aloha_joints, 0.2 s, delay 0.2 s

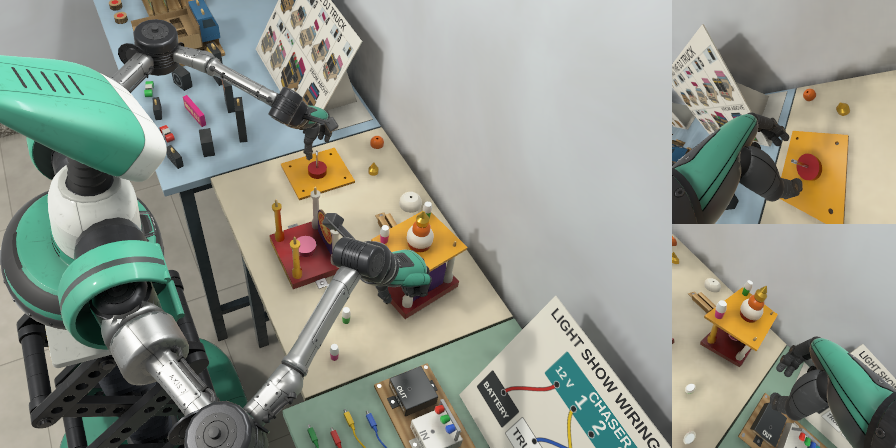R joints 101 80 -78 116 -100 70 -152, 506 -300 222, 0 0 -100, 98 18 -1, 31, tips 15 23 124, 23 70 126, 6 70 125, -10 40 66, -21 39 60. L joints 100 51 -98 106 52 -88 98, 559 231 99, -1 -1 -100, -77 -64 1, 58, tips 15 -10 125, 24 -83 126, 6 -83 125, -10 -40 66, -21 -39 60. Torso joints 219. Base. Camera 126 -907 1265, 25 59 -77, 92 -39 0
[1.746, 0.887, -1.709, 1.857, 0.913, -1.529, 1.717, 0.61, 0.015, -0.010, 0.125, 0.024, -0.083, 0.126, 0.006, -0.083, 0.125, -0.010, -0.040, 0.066, -0.021, -0.039, 0.060, 1.758, 1.390, -1.357, 2.028, -1.748, 1.216, -2.651, 0.33, 0.015, 0.023, 0.124, 0.023, 0.070, 0.126, 0.006, 0.070, 0.125, -0.010, 0.040, 0.066, -0.021, 0.039, 0.060, 0.219, 0.000, 0.000, 0.000]

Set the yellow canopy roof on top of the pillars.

[1.687, 0.867, -1.769, 1.838, 0.836, -1.470, 1.790, 0.61, 0.015, -0.009, 0.125, 0.024, -0.083, 0.126, 0.006, -0.084, 0.125, -0.010, -0.040, 0.065, -0.021, -0.039, 0.060, 1.759, 1.391, -1.357, 2.028, -1.748, 1.217, -2.651, 0.33, 0.015, 0.024, 0.124, 0.023, 0.070, 0.126, 0.006, 0.070, 0.125, -0.010, 0.040, 0.066, -0.021, 0.039, 0.059, 0.219, 0.000, 0.000, 0.000]
